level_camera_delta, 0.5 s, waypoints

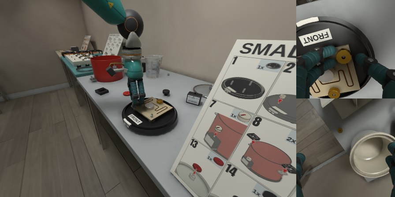R 499 -28 -41, 0 100 0, -16 0 99, 126, tips 0 -75 146, 12 74 147, -12 74 147. L -49 211 372, 0 100 -1, -40 1 92, 31, tips 0 24 146, 12 -23 147, -12 -24 147. Base. Head 36 29. Camera 272, 0 48 88, 100 0 0

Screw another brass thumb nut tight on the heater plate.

R500501500 L499504497500377501489t500495500i500505500m500505500 B500500500 E500500
